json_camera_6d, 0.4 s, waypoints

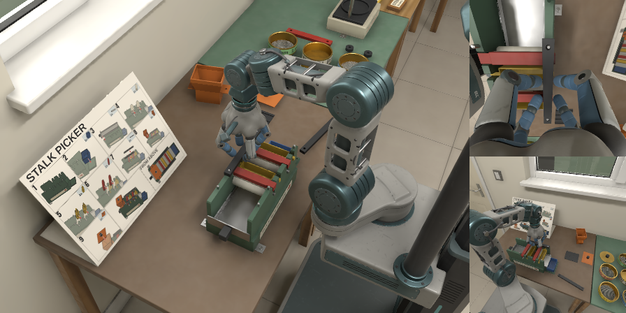R 22 -20 1290, 0 66 75, -30 -72 63, 37, tips 0 -28 156, 28 0 157, 0 28 157, -28 0 157. Camera 1115, 0 -66 -75
{"arm": {"position": [0.022, -0.020, 1.290], "rotation": [-0.954, 0.226, -0.197, -0.300, -0.720, 0.626], "gripper": 0.037, "thumb": [0.000, -0.028, 0.156], "index": [0.028, 0.000, 0.157], "middle": [0.000, 0.028, 0.157], "ring": [-0.028, 0.000, 0.157]}}

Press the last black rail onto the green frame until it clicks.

{"arm": {"position": [0.025, -0.030, 1.282], "rotation": [-0.954, 0.227, -0.197, -0.300, -0.717, 0.630], "gripper": 0.044, "thumb": [0.000, -0.031, 0.157], "index": [0.032, 0.000, 0.158], "middle": [0.000, 0.032, 0.158], "ring": [-0.032, 0.000, 0.157]}}
